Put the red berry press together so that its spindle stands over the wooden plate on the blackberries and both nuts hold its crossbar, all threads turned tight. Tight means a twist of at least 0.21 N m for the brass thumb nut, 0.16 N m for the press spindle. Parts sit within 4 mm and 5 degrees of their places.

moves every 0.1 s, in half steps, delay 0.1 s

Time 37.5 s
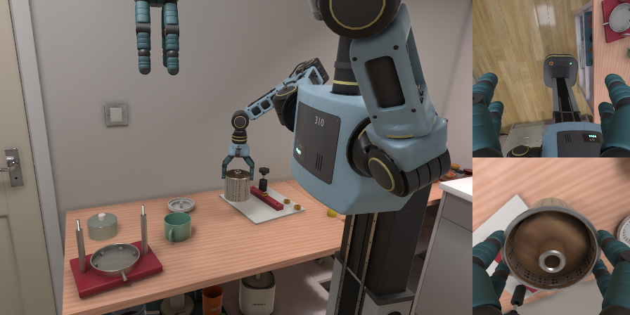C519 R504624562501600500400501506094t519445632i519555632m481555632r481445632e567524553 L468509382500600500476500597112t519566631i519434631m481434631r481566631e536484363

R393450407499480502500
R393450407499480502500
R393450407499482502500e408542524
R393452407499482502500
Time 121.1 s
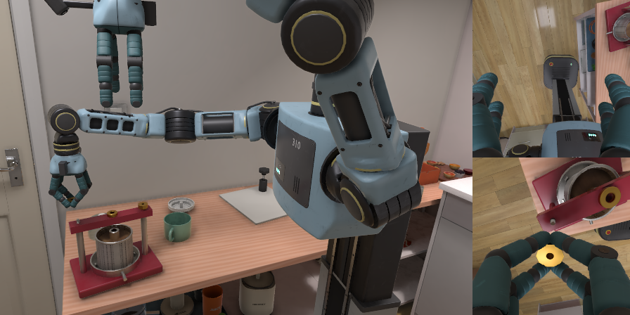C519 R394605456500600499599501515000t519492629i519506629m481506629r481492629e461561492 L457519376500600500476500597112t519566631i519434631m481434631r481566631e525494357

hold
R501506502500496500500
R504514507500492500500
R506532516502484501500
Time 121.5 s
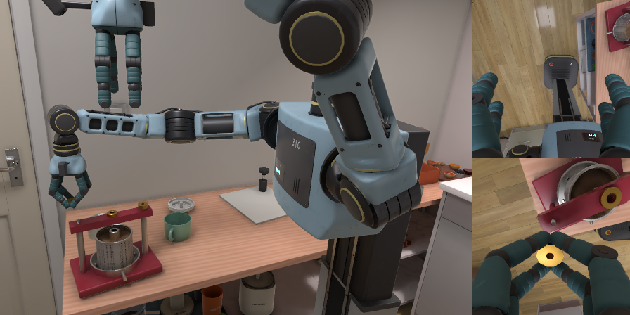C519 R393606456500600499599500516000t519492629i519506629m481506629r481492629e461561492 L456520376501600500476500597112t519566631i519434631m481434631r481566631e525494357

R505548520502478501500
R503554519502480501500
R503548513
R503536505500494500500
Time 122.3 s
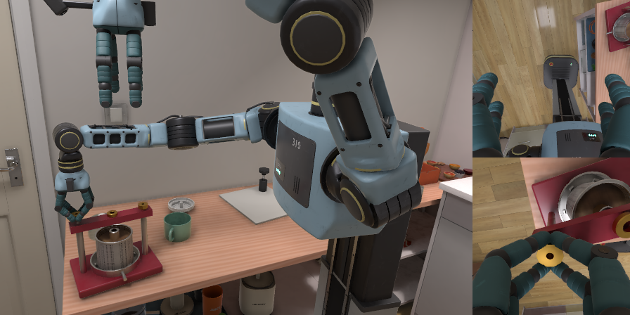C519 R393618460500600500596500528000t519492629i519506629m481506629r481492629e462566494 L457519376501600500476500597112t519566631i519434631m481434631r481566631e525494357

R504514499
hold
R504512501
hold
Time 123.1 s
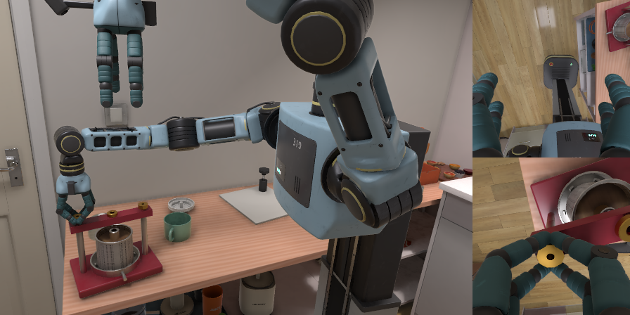C519 R394620460500600500596500528000t519493629i519506629m481506629r481493629e463567494 L457519376500600500476500597112t519566631i519434631m481434631r481566631e525494357

R501500498500536500500
R501500498500576500500i500493497r500506497
R501500498500612500500
R500500500500638500500m500493497r500506498 L502500499
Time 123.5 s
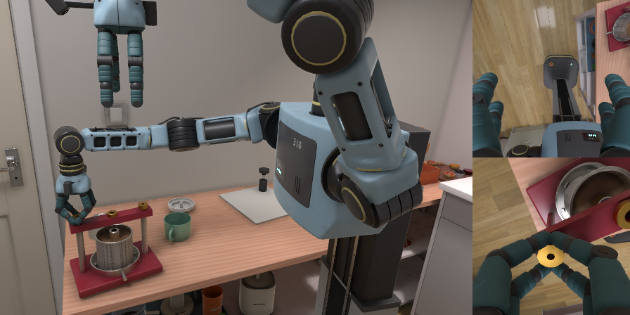C519 R394620460500600500600500503000t519493629i519506629m481506629r481494629e463568493 L457519376500600500476500597112t519566631i519434631m481434631r481566631e525494357

R500500500500648500500
R500500500500652500500
R502500501500652500500i500493497e500502494
R502500501500652500500
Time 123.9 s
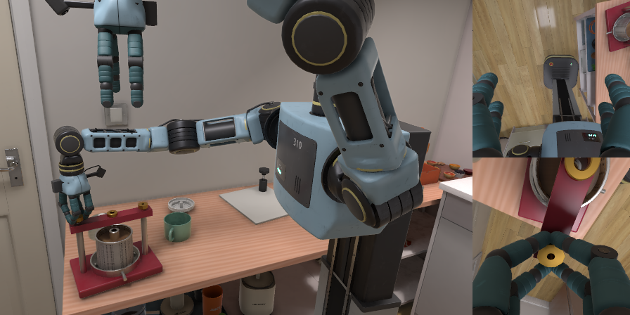C519 R394620460500600500569500427000t519493629i519506629m481506629r481494629e463569492 L457519376500600500476500597112t519566631i519434631m481434631r481566631e525494357

R502500501500652500500t499502500i500494498m500494498r500505498
R502500501500652500500r500504498
R502500501500652500500i500495498
R502500501500652500500i500496499m500496498r500503499
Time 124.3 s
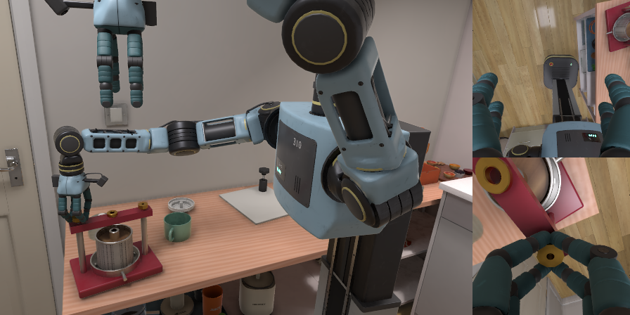C519 R393620459500600500489500401000t519492630i519506629m481506630r481493629e463570492 L457519376500600500476500597112t519566631i519434631m481434631r481566631e525494357

R502502501500654500500t500501499i500499499m500498499r500502499
R502502501500654500500t499500500i500499500m500499500r500501500e500504492
R504502501500652500500i500501500m500501500r500500501
R504500501500652500500m500500501
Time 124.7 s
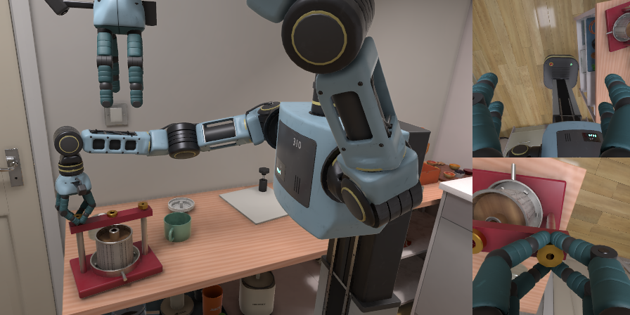C519 R393620460500600500416500445000t519492630i519506629m481507630r481492629e463571491 L457519376500600500476500597112t519566631i519434631m481434631r481566631e525494357

R504502499500652500500m500499500r500501500
R502502499500652500500m500499500r500499500
R502502499499652502500m500500499
R502502499499652502500t500499501i500501501m500501500
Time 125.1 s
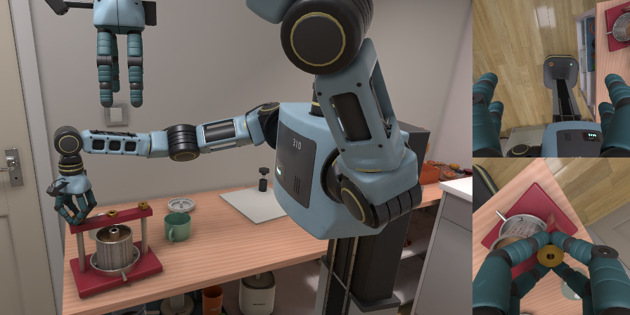C519 R393620460500600500404500529000t519492630i519507629m481507630r481492630e464573490 L457519376500600500476500597112t519566631i519434631m481434631r481566631e525494357

R502502499501652502500r500499501
R502502499500650500500e501502490
R502502499500650500500
R502502499500652500500
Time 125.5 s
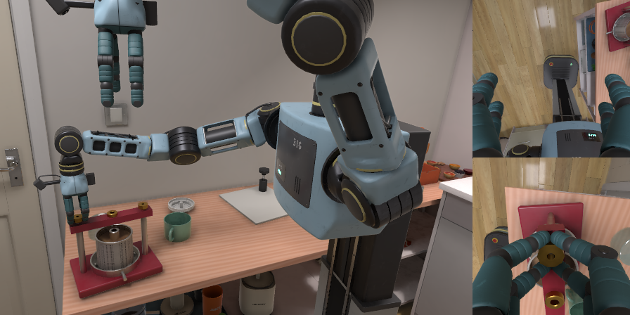C519 R394620460500600500460500592000t519492631i519507630m481508630r481492630e464574489 L457519376500600500476500597112t519566631i519434631m481434631r481566631e525494357

R502502499500652500500i500502501
R502502499500652500500
R502502499500644500500m500501501
R502502501502604501500r500498501
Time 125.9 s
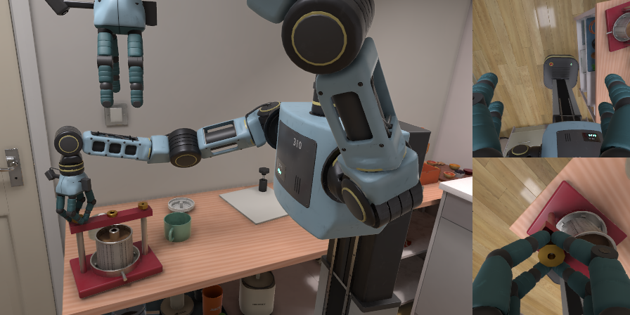C519 R394620460500600500544500590000t519492631i519508630m481508630r481493630e464576487 L457519376500600500476500597112t519566631i519434631m481434631r481566631e525494357

hold
hold
R502502501500506500500
hold
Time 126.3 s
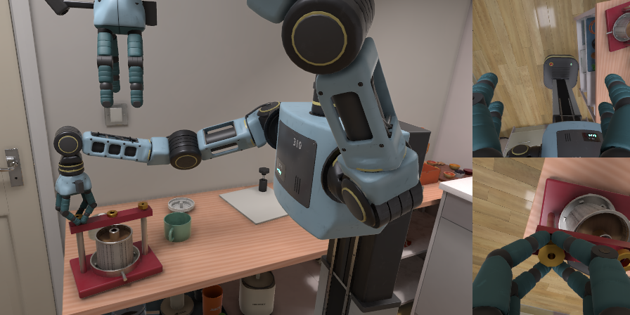C519 R394620460500600501572500569000t519491631i519508630m481508631r481493630e465576486 L457519376500600500476500597112t519566631i519434631m481434631r481566631e525494357

hold
hold
R502502501500498500500t499498500i500502500m500502500r500497501
R502502501500494500500t499496500i500505500m500504500r500495501
R502502501500484500500t500493500i500507501m500507500r500492501
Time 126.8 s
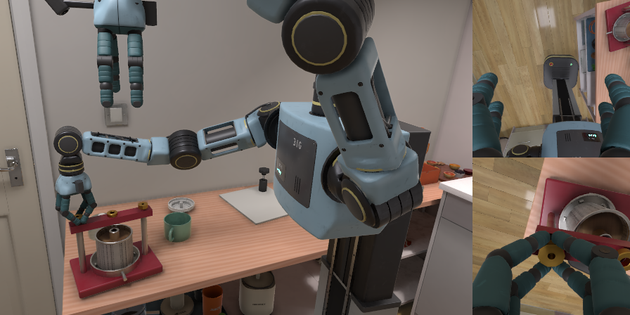C519 R394620460500600500572500569001t519491631i519508630m481508630r481493630e465576486 L457519376500600500476500597112t519566631i519434631m481434631r481566631e525494357

R502500501500468500500t500493500i500508501m500508501r500491501
R502498501500430500500t500494500i500508501m500508501r500492500
R504494501500392500500t500498500i500506501m500507501r500496500
R504494501500364500500i500502500m500503500r500499500e495484511
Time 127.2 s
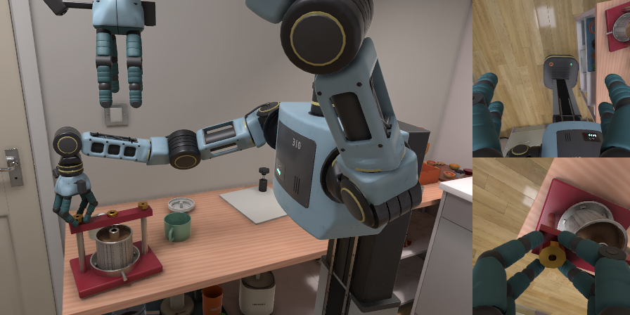C519 R393621460500600500553499585017t519483631i519516631m481516631r481484631e465576486 L457519376501600500476500597112t519566631i519434631m481434631r481566631e525494357

R504494501500352500500m500501500
R504496501500350500500i500499500m500499500
R504496501498350499500
R504498499498350499500
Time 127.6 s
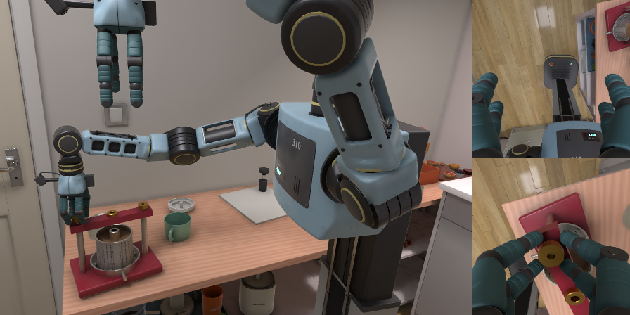C519 R393620460500600501472499596017t519483631i519517631m481518631r481483631e464574488 L457519376500600500476500597112t519566631i519434631m481434631r481566631e525494357

R504498501500350500500m500499500
R504498499500348500500
R504498499500348500500
R504498501500348500500
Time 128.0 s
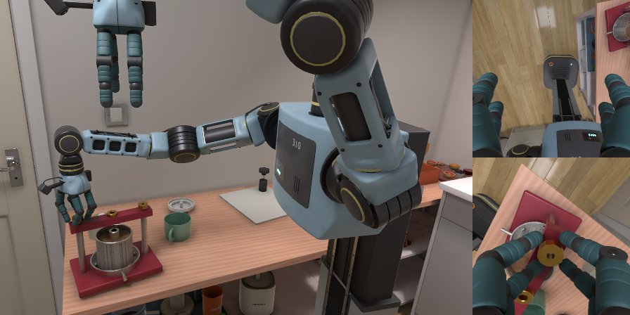C519 R393620460500600501409500540017t519484631i519517631m481517631r481483631e464573490 L457519376501600500476500597112t519566631i519434631m481434631r481566631e525494357

R502498501500350500500
R502498501500350500500e495482503
R502498499501350498500
R504498499501348498500
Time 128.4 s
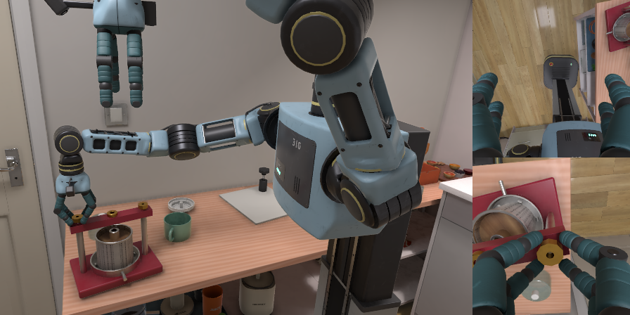C519 R393620460500600500410500456017t519484631i519517631m481517631r481483631e464572491 L457519376501600500476500597112t519566631i519434631m481434631r481566631e525494357

R504498501501348498500
R504498501500348500500
R504498501500350500500
R504498499500350500500
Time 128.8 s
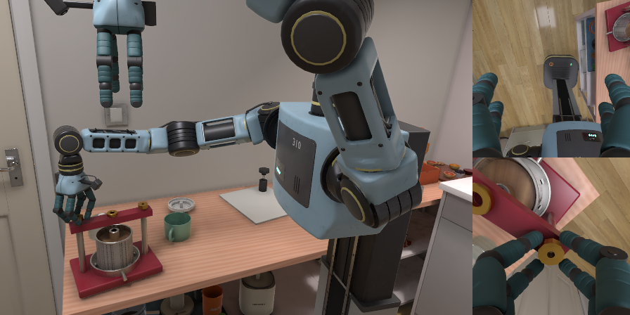C519 R393620460500600500477500403017t519484631i519517631m481517631r481483631e463570492 L457519376501600500476500597112t519566631i519434631m481434631r481566631e525494357

R504498499500348500500
R504498499500348500500
R504498499500348500500
R504498499500350500500
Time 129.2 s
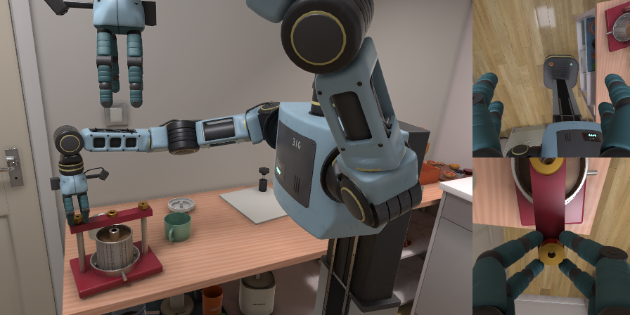C519 R393620460500600500560500420017t519484631i519517631m481517631r481483631e463569493 L457519376501600500476500597112t519566631i519434631m481434631r481566631e525494357

R504498501500350500500e494486498
R504500501500350500500
R502498501500356500500
R504498499500396500500
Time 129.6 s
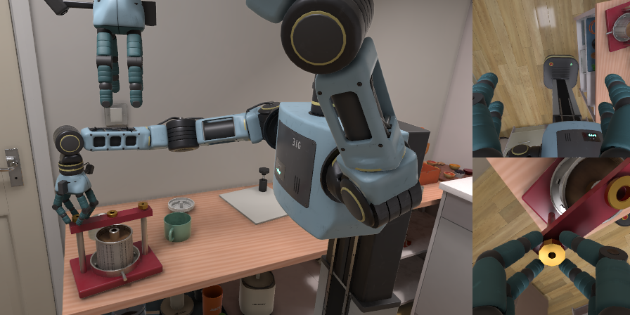C519 R393620460500600500600500494017t519484631i519517631m481517631r481483631e463568493 L457519376501600500476500597112t519566631i519434631m481434631r481566631e525494357

hold
hold
hold
hold
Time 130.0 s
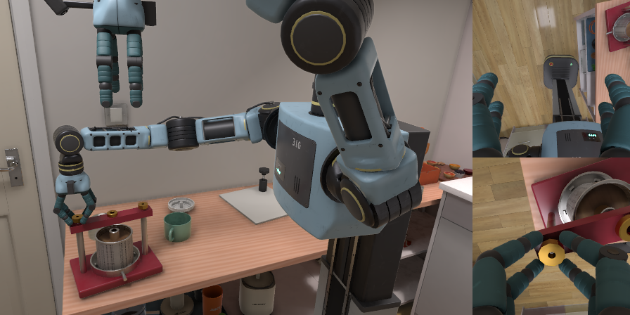C519 R393620460500600500596500529017t519484631i519517631m481517631r481483631e463567494 L457519376501600500476500597112t519566631i519434631m481434631r481566631e525494357

R502500501500504500500t500504500i500495500m500495500r500504500
R502500501500510500500
R504498501500522500500t500504500i500495500m500495500r500505500
R504498501502540501500t499500500i500499500m500499500r500501500
R504498501502574501500t500502499i500495498m500495498r500504498
